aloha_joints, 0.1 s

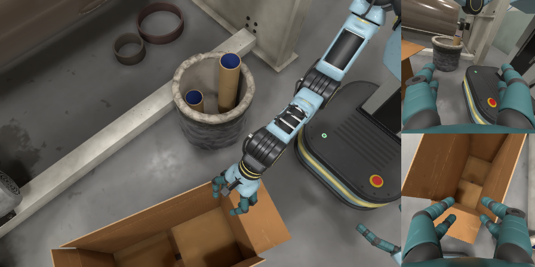R joints 40 -7 -7 77 -4 -91 96, 643 -147 547, 44 2 -90, 5 -100 0, 45, tips 19 -31 131, 19 30 131, -19 30 131, -19 -32 132. L joints 7 38 -20 78 118 -97 -2, 344 165 469, -31 -94 -16, -93 26 25, 112, tips 19 66 131, 19 -66 131, -19 -66 131, -19 66 131. Torso joints 333. Camera 791 -46 1356, -24 -33 -91, -76 65 -4
[0.116, 0.658, -0.347, 1.369, 2.057, -1.690, -0.028, 1.00, 0.019, 0.066, 0.131, 0.019, -0.066, 0.131, -0.019, -0.066, 0.131, -0.019, 0.066, 0.131, 0.692, -0.124, -0.122, 1.351, -0.072, -1.590, 1.671, 0.40, 0.019, -0.031, 0.131, 0.019, 0.030, 0.131, -0.019, 0.030, 0.131, -0.019, -0.032, 0.132, 0.333]

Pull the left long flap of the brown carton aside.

[0.115, 0.658, -0.347, 1.370, 2.057, -1.690, -0.029, 1.00, 0.019, 0.066, 0.131, 0.019, -0.066, 0.131, -0.019, -0.066, 0.131, -0.019, 0.066, 0.131, 0.858, -0.091, -0.070, 1.209, -0.132, -1.620, 1.757, 0.40, 0.019, -0.031, 0.131, 0.019, 0.031, 0.131, -0.019, 0.031, 0.131, -0.019, -0.031, 0.132, 0.333]
